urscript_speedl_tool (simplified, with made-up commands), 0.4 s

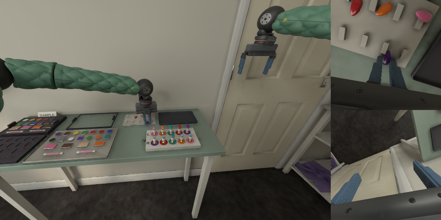R 430 136 622, 0 100 0, -100 0 7, 110. L -105 416 591, 0 100 0, 97 0 23, 15. Camera 433, 0 49 87, 100 0 0

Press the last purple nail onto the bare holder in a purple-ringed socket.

right: speedl(in_tool([0.000, 0.000, 0.000, 0.00, 0.00, 0.00]), a=5)
right: rq_move(0)
left: speedl(in_tool([-0.003, 0.000, -0.029, 0.00, 0.00, 0.00]), a=5)
left: rq_move(231)
